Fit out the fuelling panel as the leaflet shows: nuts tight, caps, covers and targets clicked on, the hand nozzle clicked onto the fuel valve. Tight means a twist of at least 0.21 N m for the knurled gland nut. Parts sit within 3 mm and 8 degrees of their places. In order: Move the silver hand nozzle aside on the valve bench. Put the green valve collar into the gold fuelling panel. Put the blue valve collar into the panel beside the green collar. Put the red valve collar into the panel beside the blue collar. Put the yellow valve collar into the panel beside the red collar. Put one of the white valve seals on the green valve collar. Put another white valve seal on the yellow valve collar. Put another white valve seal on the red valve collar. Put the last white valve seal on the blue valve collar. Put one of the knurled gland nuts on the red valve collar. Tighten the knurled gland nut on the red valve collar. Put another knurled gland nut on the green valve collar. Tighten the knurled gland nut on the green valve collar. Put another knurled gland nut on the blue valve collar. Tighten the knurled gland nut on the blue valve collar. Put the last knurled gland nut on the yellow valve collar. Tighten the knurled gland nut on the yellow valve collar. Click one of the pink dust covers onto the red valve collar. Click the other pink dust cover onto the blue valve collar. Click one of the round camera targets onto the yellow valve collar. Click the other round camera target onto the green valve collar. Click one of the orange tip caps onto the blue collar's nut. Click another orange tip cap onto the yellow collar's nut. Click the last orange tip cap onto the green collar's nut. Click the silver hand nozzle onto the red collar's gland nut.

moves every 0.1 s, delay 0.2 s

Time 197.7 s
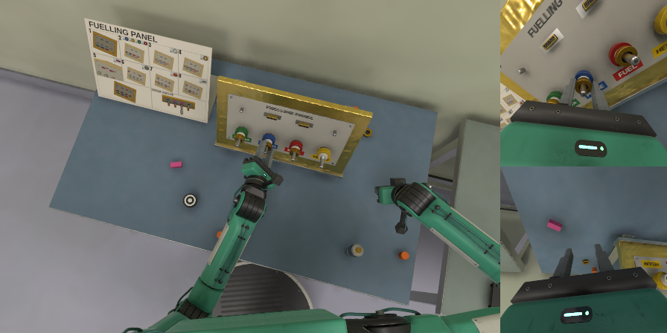C574 R604794316497594534400500493043e662717228 L515784348526530592558571460031e455798222

L500500499513517550500e450493540
L500500499513517551500
L500500499513517551500e455483544
L500500499513517550500
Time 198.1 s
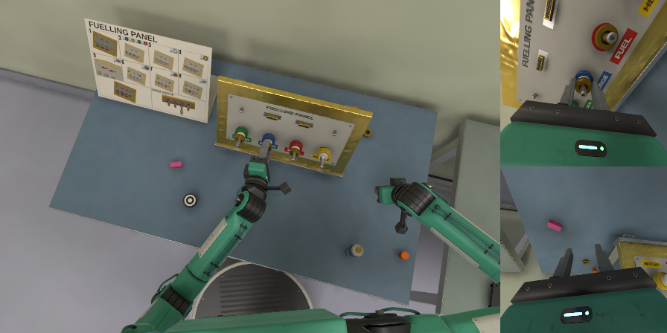C574 R604794316497594534400500493043e662717228 L515785348525531592494595470031e435795237

L500499500513517550500e465476543
L500499500514517550500e469473543
L500499500514517550500
L500498500514517550500e478468541
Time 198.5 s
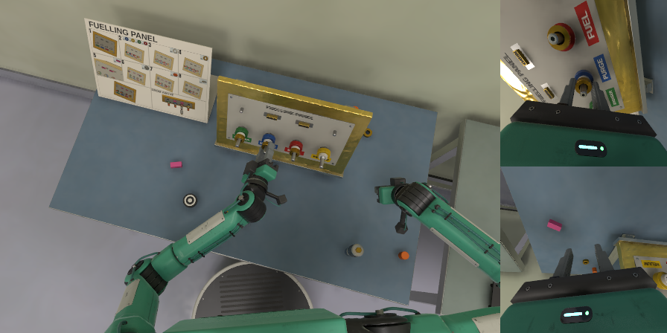C574 R604794316497594534400500493043e662716228 L515785348525531592426567498031e420786254

L500498500514517550500
L501498500514517550500e486464539
L501498500514517550500
L501498500514516550500e494462535
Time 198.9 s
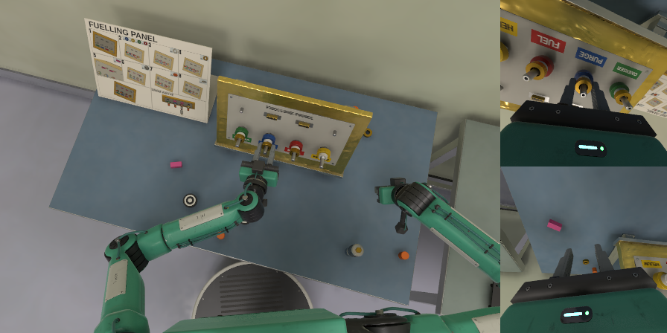C574 R604794316497594534400500493043e662716228 L514785348526531592404498528031e411772270

L501498499514516550500
L502498499514517550500e500460533
L502498499513517550500
L502499499513517550500e507458529
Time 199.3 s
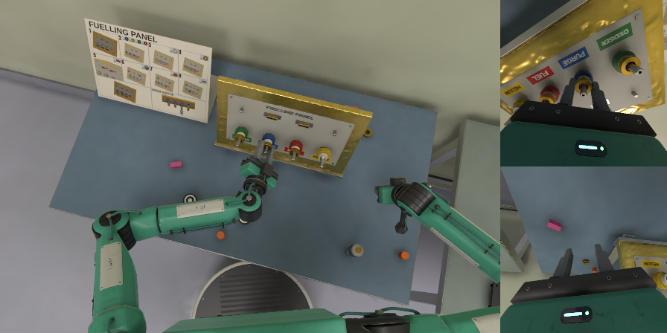C574 R604794316497594534400500493043e662716228 L514785348525531592441430540030e409756284

L502499499513518551500
L502499499513518550500e513455526
L502500498513517550500
L502500498513517550500e521454523
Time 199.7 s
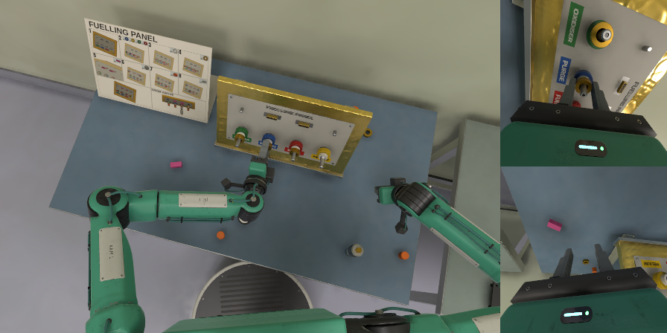C574 R604794316497594534400500493043e662716228 L514785348525531592515405527030e412738296

L503500498513517550500
L502500498513518550500e530452518
L502501498513518550500e528459513
L501500499513517550500e516479506
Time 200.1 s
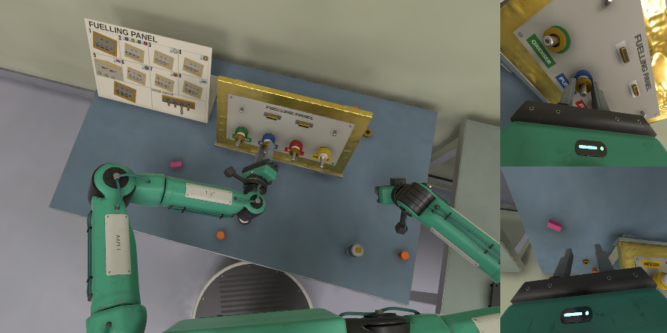C574 R604794316497594534400500493043e662716228 L514785348525530592579439498030e422718304

L501500499513517551500e507494502
L501500499510513540500e501502500
L501500499505507520500
hold
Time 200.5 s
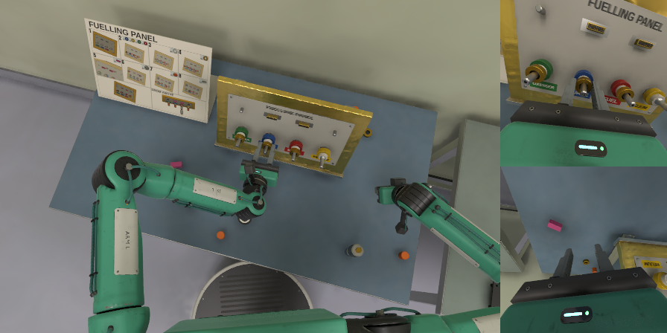C574 R604794316497594534400500493043e662716228 L514785348526530592595509470030e425713306

hold
L501500499500500500514
hold
hold
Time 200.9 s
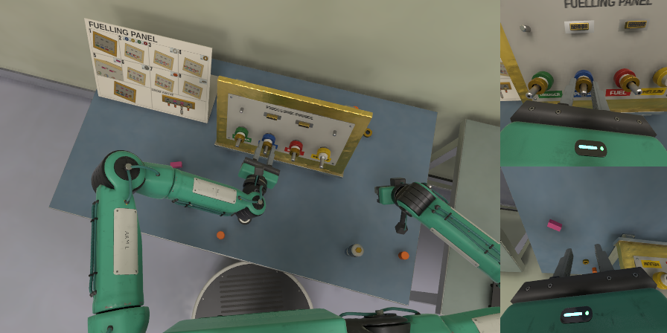C574 R604794316497594534400500493043e662716228 L514785348526530592593519467031e425713306

L499499498
L498499498499499496500
L498499498494493479500
L499499499489487461500
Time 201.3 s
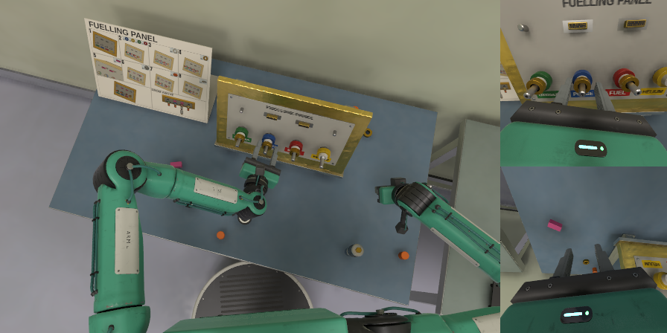C574 R604794316497594534400500493043e662716228 L515786348526531592593519467044e425713306

L499499499487484452500
L498499499487483450500e478546481
L499499498488484450500
L500499499488484450500e486544477
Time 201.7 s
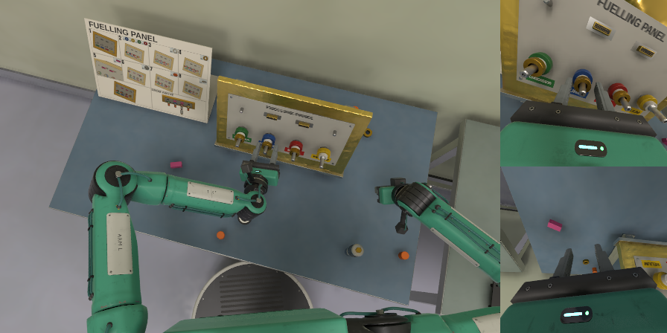C574 R604794316497594534400500493043e662716228 L515785348526531591591461488044e415731299

L499499499487483450500
L499499499487484450500e493542474
L498499498488484451500
L499499499488484451500e500540472
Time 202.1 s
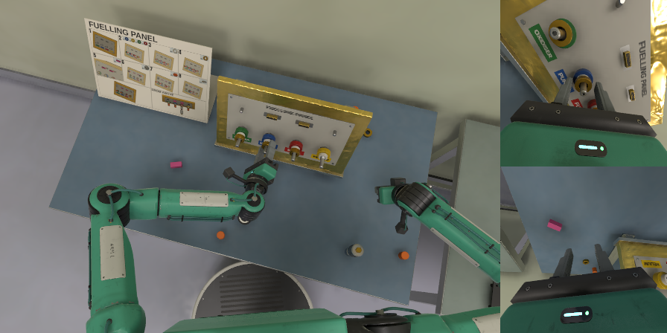C574 R604794316497594534400500493043e662716228 L515785348526531591539410520044e409750289

L499499499487483450500
L499499499487483450500e506537469
L500499498488484450500
L499499498488484450500e512534467
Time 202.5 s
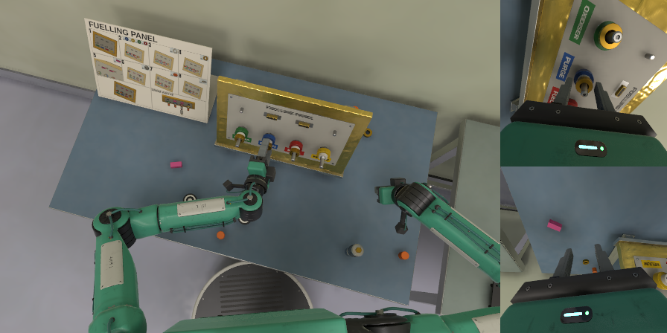C574 R604794316497594534400500493043e662716228 L515785348525531592464415539044e410767276

L499499498487484451500
L499498499487484451500
L500499499487483450500e523530464
L500499498487483450500
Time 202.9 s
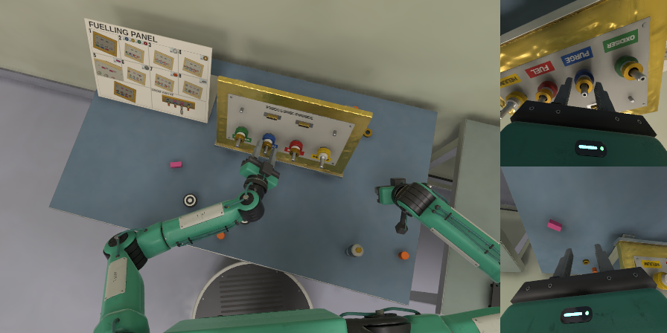C574 R604794316497594534400500493043e662716228 L515785348526531592410472535044e416781260

L500499498487484450500
L499499499487484450500e534522461
L499499499487483450500
L499499499487483451500e543515462
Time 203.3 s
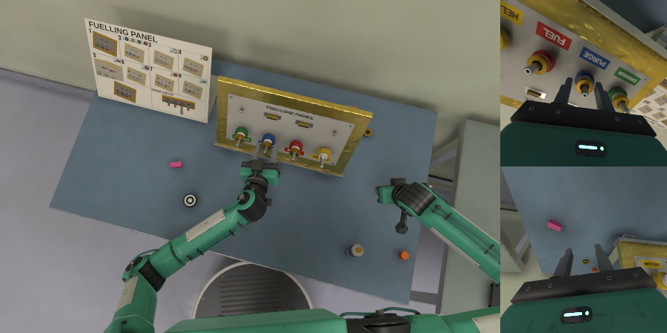C574 R604794316497594534400500493043e662717228 L515785348526531591412547509044e429792244

L499500498487483451500
L499499498488483451500e550507463
L500499498488483451500e548502468
L499499499487483450500e531499481
